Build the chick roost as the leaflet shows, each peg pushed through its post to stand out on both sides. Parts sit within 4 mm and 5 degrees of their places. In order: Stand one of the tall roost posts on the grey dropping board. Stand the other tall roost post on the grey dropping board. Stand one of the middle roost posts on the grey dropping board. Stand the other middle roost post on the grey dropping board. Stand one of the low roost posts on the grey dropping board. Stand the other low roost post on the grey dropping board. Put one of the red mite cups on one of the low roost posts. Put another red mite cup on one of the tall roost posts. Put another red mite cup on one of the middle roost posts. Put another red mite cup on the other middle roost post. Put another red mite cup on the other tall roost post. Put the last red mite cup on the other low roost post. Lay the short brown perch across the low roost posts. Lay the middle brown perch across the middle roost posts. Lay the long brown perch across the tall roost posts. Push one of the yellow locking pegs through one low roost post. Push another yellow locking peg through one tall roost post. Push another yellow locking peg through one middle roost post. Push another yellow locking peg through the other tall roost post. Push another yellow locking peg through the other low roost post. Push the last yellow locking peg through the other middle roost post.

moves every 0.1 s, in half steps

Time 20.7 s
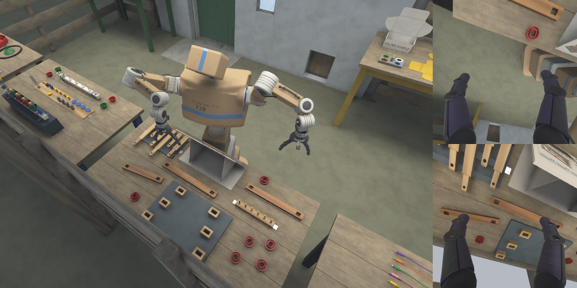C552 R413775478500600500597500475126t500426646i500574647e379693521 L591770453500600500403500525126t500575646i500426647e547681487

R500498503 L500496503
R500494503e497504492 L500492503e495504490
R499480504e490506485 L499480504e488502478
R497464503e485500481 L497466503e484494468
R497452503e490490479 L497450503e486486468
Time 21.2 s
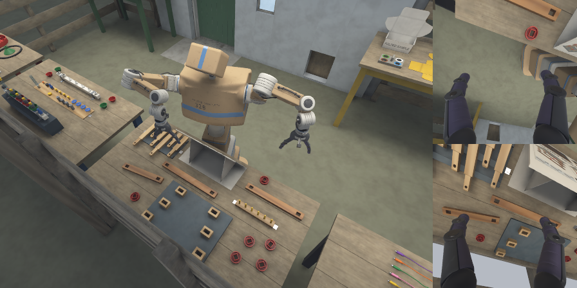C552 R413770478500600500597500475126t500426646i500574647e377693519 L591766453500600500403500525126t500575646i500426647e545681484

R500444503e495478485 L500442503e492482473
R500444503e501468493 L500444503e495478479
R500450503e503460497 L500452503e497476480
R499458504e503458497 L500456503e497476480
R500456503e503458497 L500454503e497476480
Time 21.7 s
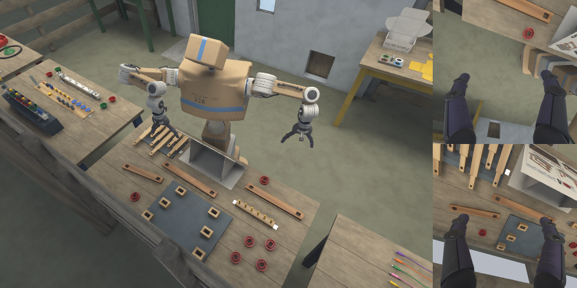C552 R413757479500600500597500475126t500426646i500574647e377684517 L591753453500600500403500525126t500575646i500426647e543675478

R500456503e503460497 L499454504e498480479
R500458503e501460496 L497458503e498484476
R499470504e498466496 L499470501e497492475
Le498502482
L499496504
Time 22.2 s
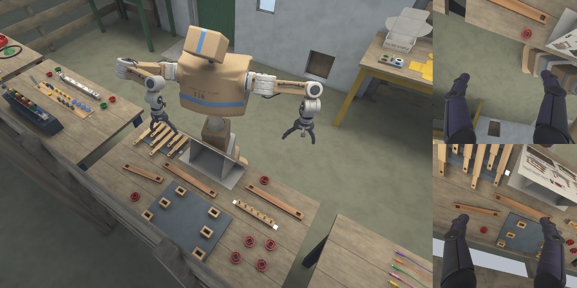C552 R413751478500600500597500475126t500426646i500574647e376675517 L591746453500600500403500525126t500575646i500426647e542672473

hold
hold
hold
L502494486496506493500t500493500i500507500e492498503
L508492466493512485500t500488500i500512500e480496506
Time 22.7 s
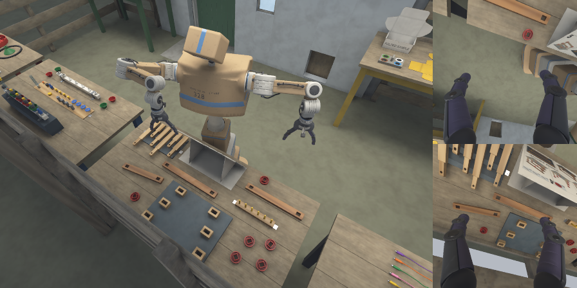C552 R413750479500600500597500475126t500426646i500574647e376675517 L592746450503600498404503528124t500570646i500430647e541672473

L511488447489518476500t500489500i500512500e470500505
L515486437488520472500t500491500i500511500e467510497
L517486430486522471500t500493500i500511500e464522491
L518488429485522469500t500495500i500511500e466528487
L518490432485522469500t500495500i500511500e467532488
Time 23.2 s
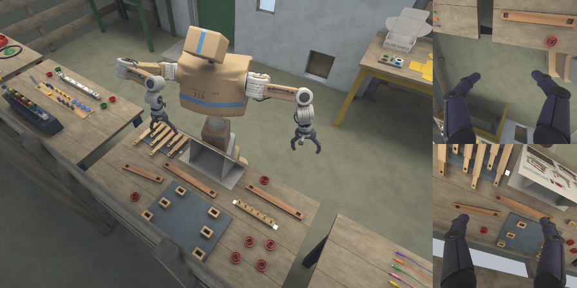C552 R413750478500600500597500475126t500426646i500574647e376675517 L596744433525596486414529543092t500557646i500448647e534675473

L518488432486524468500t500494500i500511500
L518488432486524468500t500493500i500511500
L518488432486522471500t500492500i500504500
L518488432486522471500t500492500i500505500
L518490432485522469500t500492500i500504500
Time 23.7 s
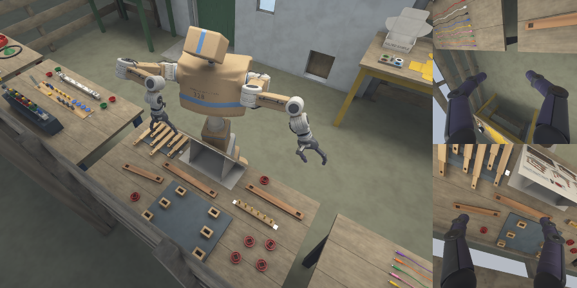C552 R413750479500600500597500475126t500426646i500574647e376675517 L601741414544584469435554553070t500546646i500459647e527683469

L519490430485524469500t500492500
L518490432485524469500t500499500i500507499
L519488433485524469500t500487498i500524495
L519490433485524469500t500494499i500508499e497540486
L521490432485522469500t500499500i500494501
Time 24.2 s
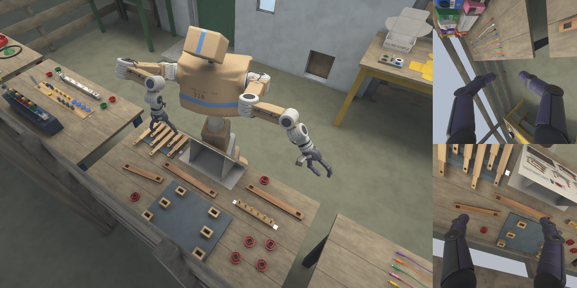C552 R413750479500600500597500475126t500426646i500574647e376675517 L606739395555566449464574556043t500534645i500475645e525694466

R500498503 L519490433486522471500i500486502
L521490432485524469500
L521490432485524469500
L522490433485522469500
L524490431485522469500
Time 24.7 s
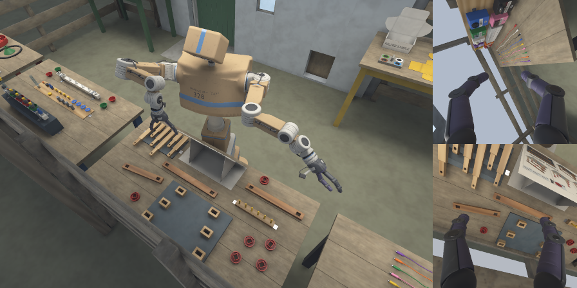C552 R413750478500600500597500475126t500426646i500574647e376675517 L611737375558543431496586551059t500538646i500462646e529706462

L525490433485522469500
L524490434485524469500e551544487
L522490433485524469500
L522490433485522469500
L521490437488522472500
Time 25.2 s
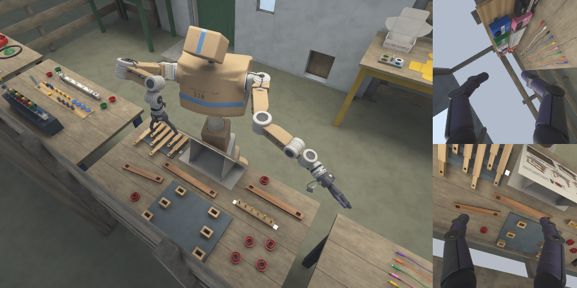C552 R413750478500600500597500475126t500426646i500574647e376675517 L616735356551520416528588538059t500538646i500462646e542717459

L521490446488520475500
L519490457490516479500
L512492470490512485500
L507492487
hold
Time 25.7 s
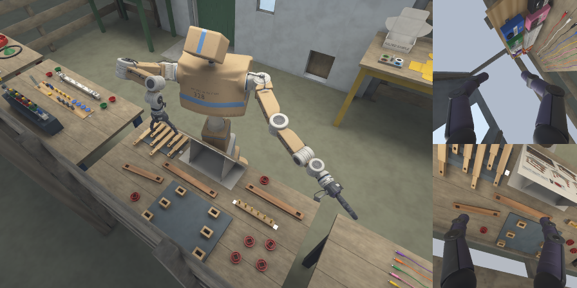C552 R414750478500600500597500475126t500426646i500574647e376675517 L620733346543508410543586529060t500538646i500462646e563723460

hold
hold
L497496509
hold
hold
L497492509500502497500
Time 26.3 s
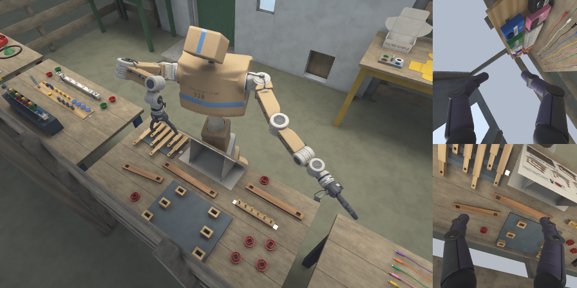C552 R413750478500600500597500475126t500426646i500574647e376675517 L620733346543508410543586528060t500538646i500462646e563723460

L496488507500502494500
L494482506501502493500
L497478506501502490500
L496472504501504487500
L493470504501506484500e509504503
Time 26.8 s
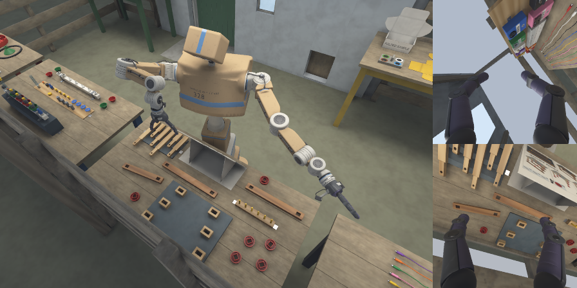C552 R413750478500600500597500475126t500426646i500574647e376675517 L620730346542506409550582528060t500538646i500462646e564722460

L489466503504508482500e509506503
L484466502504508479500e509504503
L480464501505508477500e510502501
L474466498506510476500e510500504
L466470495509512473500e510498501
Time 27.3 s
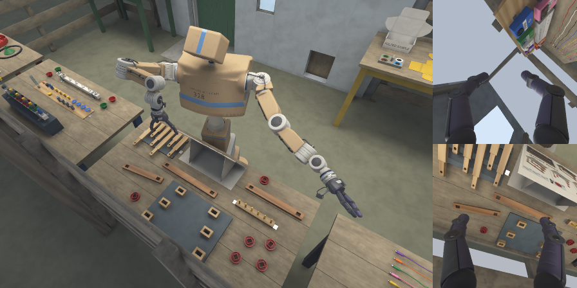C552 R413750478500600500597500475126t500426646i500574647e376675517 L616722344536502407566570527060t500538646i500462646e564724460

L459474494511512471500e507500501
L452482493512512470500e504502501
L447492491516512468500e506500503
L443502493519512468500e504502498
L440514493520512467500e501504501
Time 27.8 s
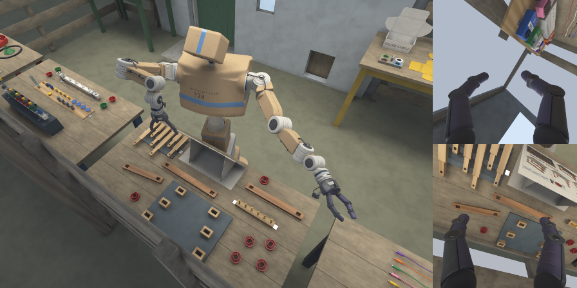C552 R413750478500600500597500475126t500426646i500574647e376675517 L604720340527506404585546527060t500538646i500462646e565725461

L436524495520512467500e501508499
L438538496523510467500e499506501
L438548499525510468500e497506500
L441560502526508467500e494506500
L448570506526506467500e493510502
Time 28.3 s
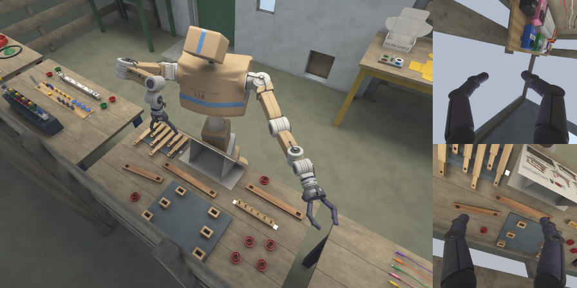C552 R413750478500600500597500475126t500426646i500574647e376675517 L589731338522519404596514525060t500538646i500462646e565729461

L455580513526504464500e496514502
L462586517526502464500e493514504
L471588522525502465500e494516503
L480592527523500467500e494518503
L488586530522500468500e494518503
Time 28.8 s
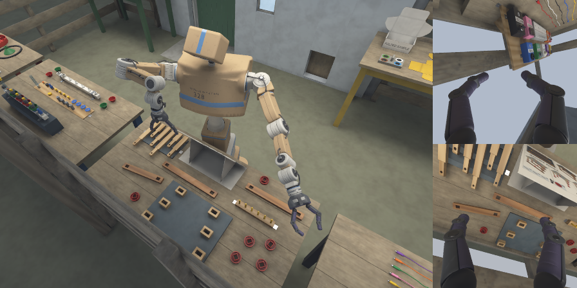C552 R413750478500600500597500475126t500426646i500574647e376675517 L581755341529531410595479523060t500538646i500462646e565734463

L494586533520500467500e493518504
L501584537519498468500e493518504
L507574537516498471500e493516504
L511570538515498473500e493516504
L515560536513498474500e493516504
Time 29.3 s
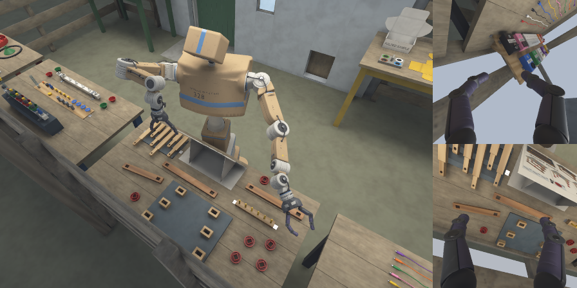C552 R413750478500600500597500475126t500426646i500574647e376675517 L582777348539536415585451519060t500538646i500462646e566740464

L517554538512500476500e499516504
L516546535509500479500e496514504
L515536531507500481500e493510502
L513530527505500486500e493510502
L512522522505500489500e493508502
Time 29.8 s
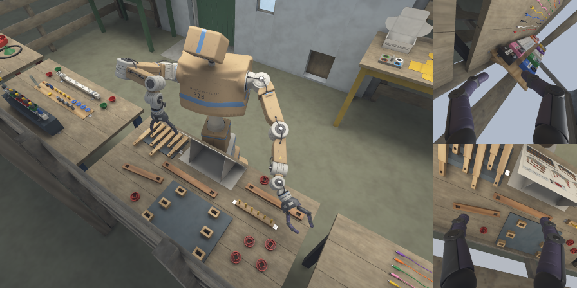C552 R413750478500600500597500475126t500426646i500574647e376675517 L587789355546534418575435515060t500538646i500462646e567743466

L509516520504500490500e492508500
L505506515
L502500510500500497500
hold
hold
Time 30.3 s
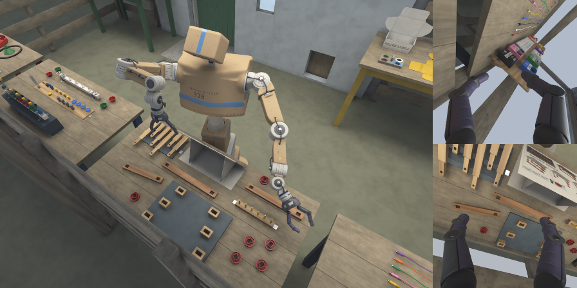C552 R413750478500600500597500475126t500426646i500574647e376675517 L589792357548533418571431514060t500538646i500462646e567744467

hold
hold
hold
L490492513504508498500t500489500i500511500
L482490522508516497500t500495499i500507499
L475490529511524494500t500484496i500524494
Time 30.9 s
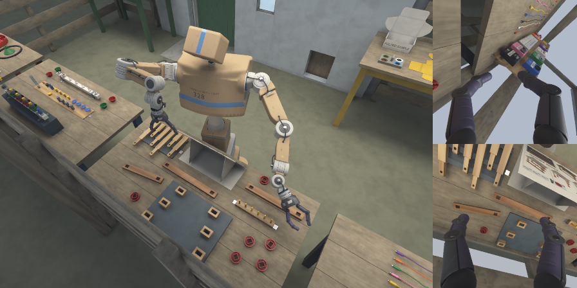C552 R413750478500600500597500475126t500426646i500574647e376675517 L586792359542535417571430507045t500531646i500469646e574743468

L468492533514530494500t500496500i500505500
L461492538514532494500t500488498i500514497
L460494539514534494500t500502502i500496503
L457496539515534493500t500503501i500495502
L460496539517534494500
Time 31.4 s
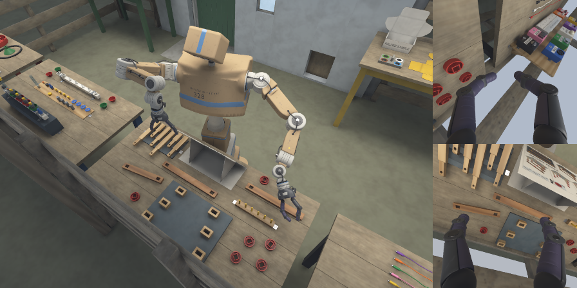C552 R413750478500600500597500475126t500426646i500574647e376675517 L576792368521544413564426478033t500526646i500476646e590737475

L459496541517534494500
L459496541515534495500
L457498542514534494500
L456500544515534493500
L456500544517532494500
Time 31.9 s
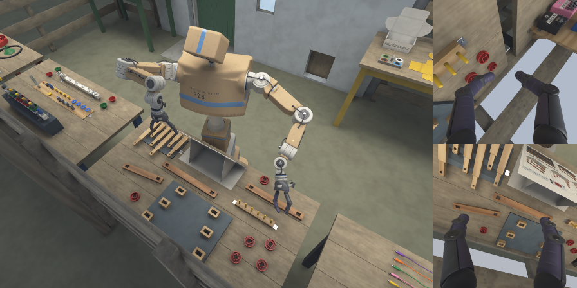C552 R413750478500600500597500475126t500426646i500574647e376675517 L565792378498555417549428451037t500527646i500474647e598732480

L456500544517532494500
L455502545517532494500
L455502545515532495500
L455502545515532495500
L455502545517534494500
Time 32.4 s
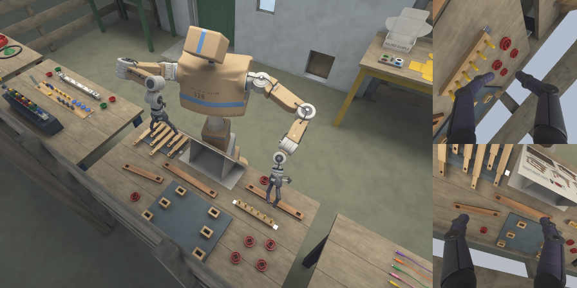C552 R413750478500600500597500475126t500426646i500574647e376675517 L554794389479567429528434430037t500527646i500474647e601728482

L457502542514530494500
L460502539513528495500e496488493
L468502533511522497500e494490492
L475500526508516497500e491492489
L485500516506510497500
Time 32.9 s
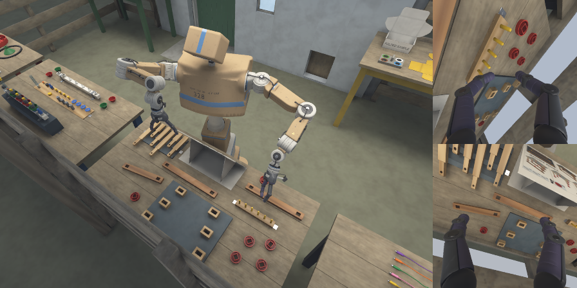C552 R413750478500600500597500475126t500426646i500574647e376675517 L545796398469574440511440420037t500527646i500474647e601726481

hold
hold
hold
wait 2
L499492504
L497492506
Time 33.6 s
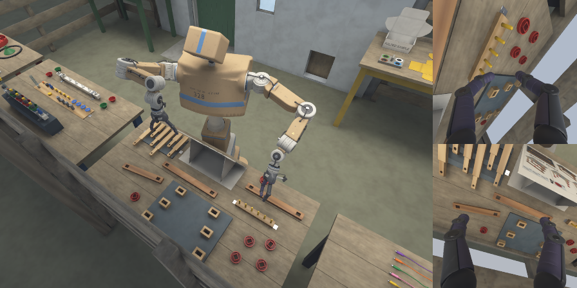C552 R413750478500600500597500475126t500426646i500574647e376675517 L545795398469575441510441420037t500527646i500474647e601725481

hold
hold
hold
B500499497
B500498489
B500495478
